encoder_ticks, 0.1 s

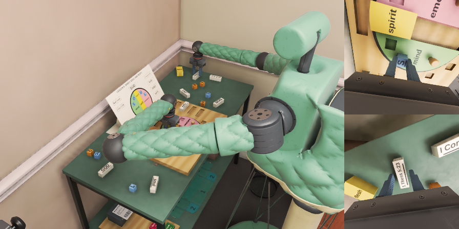R joints 55 45 -51 54 63 -85 89, 921 -622 35, -1 0 -100, -100 -5 1, 40. L joints 73 34 -97 110 -110 79 -3, 659 36 62, 0 0 -100, -99 -14 0, 24. Torso joints 774. Base. Camera -178 1064 1236, 49 -61 -62, -79 -62 0
2675,2558,1463,2662,2769,1079,3061,40,2878,2431,940,3295,798,2945,2015,24,774,0,0,2048

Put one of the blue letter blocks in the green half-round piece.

2670,2553,1463,2655,2767,1088,3057,40,2875,2430,938,3292,795,2943,2015,0,774,0,0,2048
